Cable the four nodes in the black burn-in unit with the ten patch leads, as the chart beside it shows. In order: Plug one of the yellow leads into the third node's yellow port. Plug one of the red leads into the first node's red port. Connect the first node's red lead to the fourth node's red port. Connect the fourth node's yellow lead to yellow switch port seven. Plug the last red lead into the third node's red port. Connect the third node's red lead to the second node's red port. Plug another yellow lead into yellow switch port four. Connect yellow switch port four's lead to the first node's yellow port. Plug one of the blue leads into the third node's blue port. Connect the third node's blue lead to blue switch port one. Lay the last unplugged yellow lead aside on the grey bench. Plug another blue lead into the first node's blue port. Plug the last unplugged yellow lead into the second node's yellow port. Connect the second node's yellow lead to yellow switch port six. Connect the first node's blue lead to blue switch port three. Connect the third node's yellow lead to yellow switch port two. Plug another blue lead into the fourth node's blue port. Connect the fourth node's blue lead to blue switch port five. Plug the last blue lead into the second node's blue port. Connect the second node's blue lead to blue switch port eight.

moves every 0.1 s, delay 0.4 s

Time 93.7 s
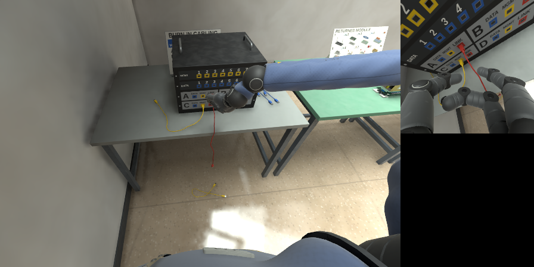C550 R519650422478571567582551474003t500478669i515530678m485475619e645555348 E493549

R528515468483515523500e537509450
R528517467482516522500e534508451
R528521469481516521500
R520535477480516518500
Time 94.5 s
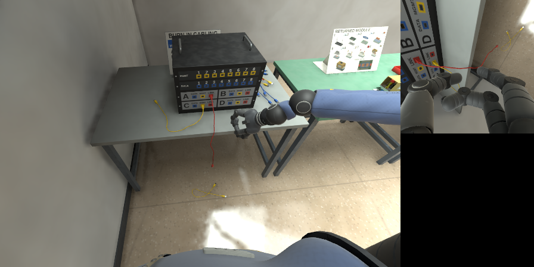C549 R542666396454576545512556418003t500478669i515530678m485475619e674563313 E493549

R501565500481518515500e488530510
R501566499482519515500e487535508
R500566499483519515500
R500567498484519515500
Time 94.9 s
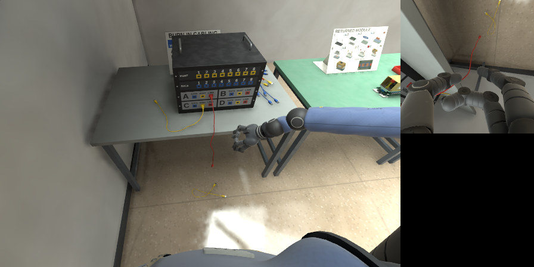C550 R544692394446578533481527406003t500478669i515530678m485475619e673572313 E493549

R500568499485519514500
R500567499487518512500e479547503
R499566500489517509500e477546503
R497565501490516507500e473548502
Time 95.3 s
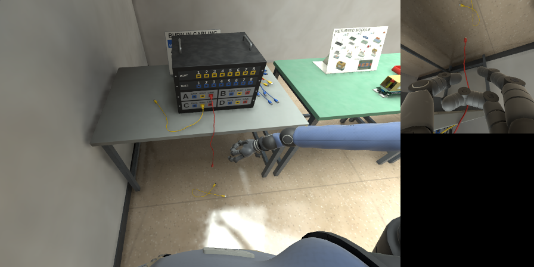C550 R544720394438573528453494412003t500478669i515530678m485475619e667586317 E493549

R494565503491515506500e469551502
R487557511494511504500e464548505
R481549517496507503500e460544509
R480534517499504501500e465532510
